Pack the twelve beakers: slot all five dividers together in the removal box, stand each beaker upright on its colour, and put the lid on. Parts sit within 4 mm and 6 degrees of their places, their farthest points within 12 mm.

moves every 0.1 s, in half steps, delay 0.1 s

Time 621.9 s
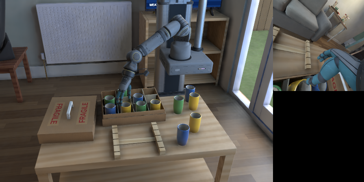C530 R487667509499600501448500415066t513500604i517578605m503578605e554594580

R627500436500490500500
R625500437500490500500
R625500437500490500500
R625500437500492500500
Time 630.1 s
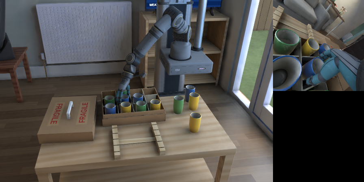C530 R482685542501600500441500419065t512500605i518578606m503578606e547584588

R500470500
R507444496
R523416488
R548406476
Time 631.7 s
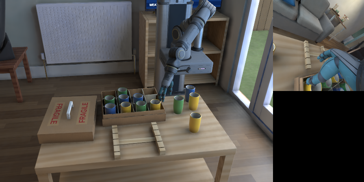C530 R538665515501600500441500419066t512500605i517578606m503578606e590577592

R629504437e595574501
R626514439
R619534442
R601552451500500500500
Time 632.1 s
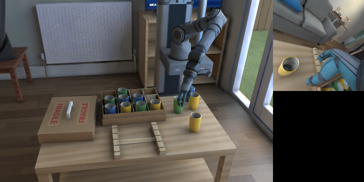C530 R560666505500600500441500419066t512500605i517578606m503578606e606589592

R567564468
R533558486
R509538495
hold
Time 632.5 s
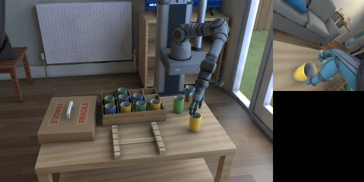C530 R571676500500600500441500419066t512500605i517578606m503578606e612600591

hold
hold
R500520500
R500538500t500501500i500499500m500498500
R500548500t500504500i500497500m500496500
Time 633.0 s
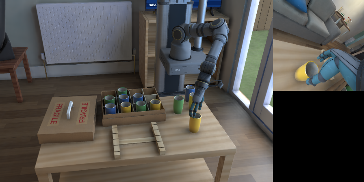C530 R571677500500600500441500419066t512500605i517578606m503578606e612601590

R499542498m500496500
R499526498i500497500m500495500
Rt500503500i500497500m500495500
Rt500504500i500497500m500495500
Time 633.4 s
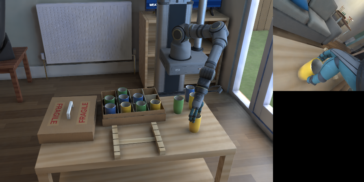C530 R571685500500600500441500419059t512503605i517576606m503574606e611605588

Ri500497500m500495500
Rt500503500i500497500m500495500
Rt500503500i500497500m500494500
Rt500499500i500496500m500500499
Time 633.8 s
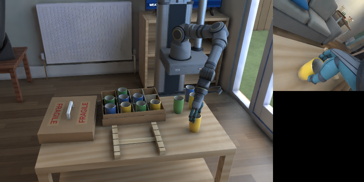C530 R571685500500600500441500419051t513506605i517571606m503568606e611605588

Ri500496500
Ri500496500
Rt500499500i500495500
Rt500503500i500498500m500499500
Rt501511500i500495499m500497500
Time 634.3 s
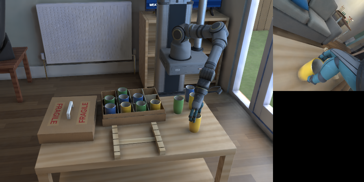C530 R571685500500600500441500419051t513505605i517568606m503569605e611605588

R500494500t501518499i500492499m500495500
R500484500i500491498m500495499
R500464500t501517498i500489498m500493499
R498440501
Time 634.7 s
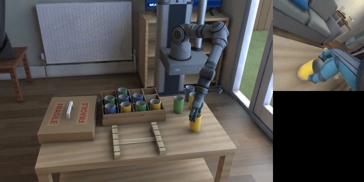C530 R571684500500600500441500419047t513508605i518567605m503567605e611604589

R492416506e505464520
R483396515
R464394531
R441406552
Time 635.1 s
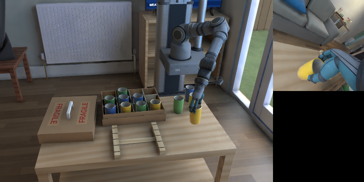C530 R570670501500600500441500419046t513508605i518566605m503567605e612599592

R422430571
R407450583
R404470589
R400482591
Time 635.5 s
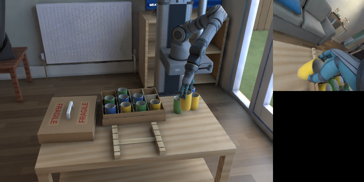C530 R559659511500600499441500419046t513508605i518566605m503567605e608584598

R400490591
R400494591
R400498591
R400500591
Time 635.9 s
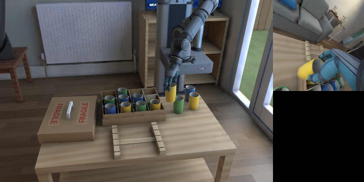C530 R540657528500600500441500419046t513508605i518566605m503567605e596571603

R400500591
R400498591
R400498591e411468550
R400500591e421478547
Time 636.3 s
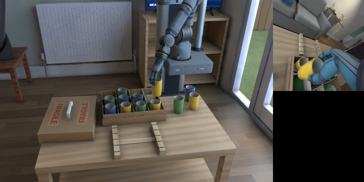C530 R523657543500600500441500419046t513508605i518566605m503567605e578562611

R399502589e434488538
R399502589e446494525
R411506581e460500509
R428510566
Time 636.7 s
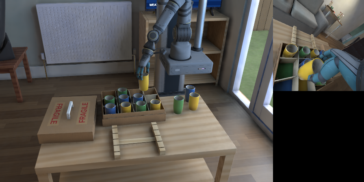C530 R507657558500600500441500419046t513508605i518566605m503567605e566559618

R452510542501500502500
R473506522
hold
hold
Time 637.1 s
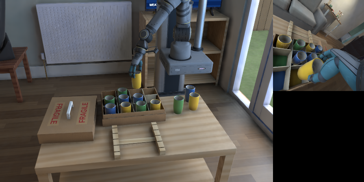C530 R499658565500600500441500419046t513508605i518566605m503567605e562559617

hold
hold
hold
R499520498
R499542498501500502500t499517498i499489499m501493499
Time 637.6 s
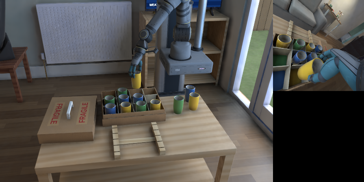C530 R498658565500600500441500419046t513508605i518566605m503567605e562559617

R501576497
R501598497502500504500
R499604498504500504500
R497596499
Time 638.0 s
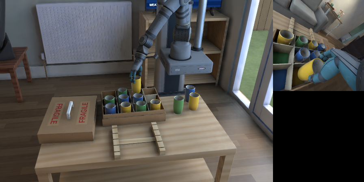C530 R499669565499600501441500419046t512508605i518566606m504567605e559563609

R499570498502500504500
R500550500t501513499i499492499m500495499
R500526500t500504500i500497500m500498500
R500514500t500499500i500501500m500501500
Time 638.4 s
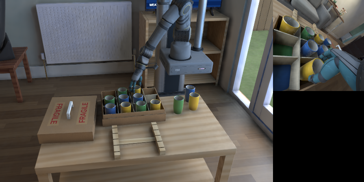C530 R498683565497600502441500419046t512507605i518566606m504567605e558572595

Rt500499500i500501500
Rt500499500i500502500m500502500
Rt500498500i500503500m500503500
Rt500495500i500507500m500508500
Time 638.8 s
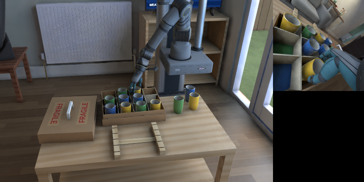C530 R498684565497600502441500419050t512505605i518568606m504568606e558574593

Rt501493500i500510500m500509500
Rt501496500
Rt501499500
R500492500
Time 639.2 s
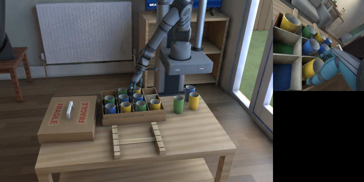C530 R498685565497600502441500419065t512499605i518577606m504577606e558574593

R500472500
R500452500
R500436500
R500438500
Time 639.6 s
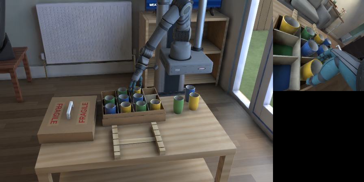C530 R498681565497600502441500419066t513500605i518578606m504578605e558571596

R500456500
hold
hold
hold
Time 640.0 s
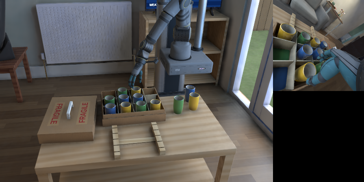C530 R498673565497600502441500419066t513500605i518578606m504578605e559565604

hold
B499497500
B497490500
B494481501
B491471501
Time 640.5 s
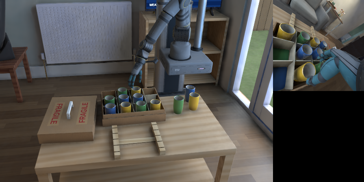C530 R497673565497600502441500419066t513500605i518578606m504578605e558565605

B488463501
B485455501
B483447501
B481441501
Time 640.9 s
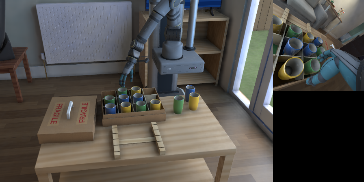C530 R486673567497600502441500419066t513500605i518578606m504578605e544565607

B480436502
B478433502
B478430502
B477428502
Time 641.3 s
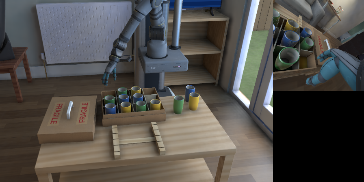C530 R457673572497600502442500419066t513500605i518578606m504578605e518565612

B477428502
B477430502
B479433501
B480437501
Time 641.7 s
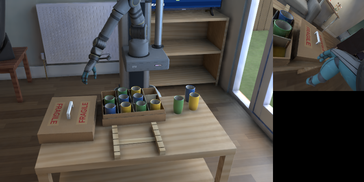C530 R428673577497600502442500418066t513500605i518578606m504578605e488565618

B482442502
B483448502
B486455501
B488464501
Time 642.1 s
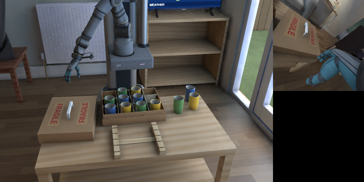C530 R404673581497600502443500418066t513500605i518578606m504578605e464565622

B491473501
B494482501
B497491500
hold
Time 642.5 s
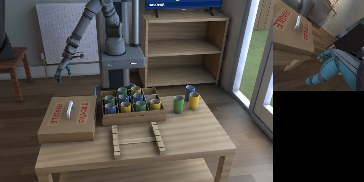C530 R392673583497600502443500418066t513500605i518578606m504578605e451565624

hold
hold
hold
R521500494500492500500
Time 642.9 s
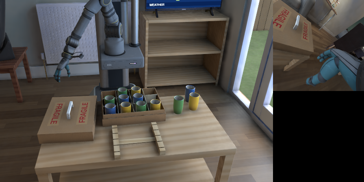C530 R391673583497600502443500418066t513500605i518578606m504578605e451565624

R547500487500482500500
R580500477500468500500
R602500471500460500500
R615500466502454499500
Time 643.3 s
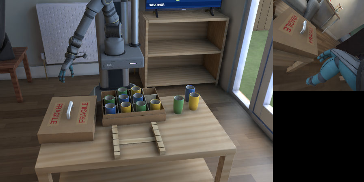C530 R397673582497600502450500413066t513500605i518578606m504578605e453564625

R621500465501452497500
R622502467501452497500
R623502469499452498500
R622502472499452498500
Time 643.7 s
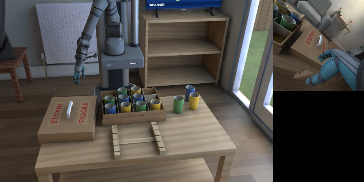C530 R419673576497600501478501402066t513500605i518578606m504578605e458562629

R622500472499452498500
R622500474501452497500
R620500475502452499500
R621502477502452499500
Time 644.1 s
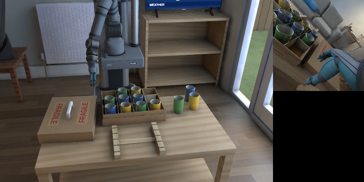C530 R440673571497600500506501400066t513500605i518578606m504578605e461560632

R620502480500452500500
R621502482499452498500
R619500482501452497500
R620500484501452497500
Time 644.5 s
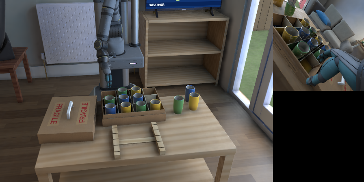C530 R460673568497600500534501406066t513500605i518578606m504578605e465560632

R620500484501452497500
R623500487499458498500
R627500490499466498500
R634500490499476498500
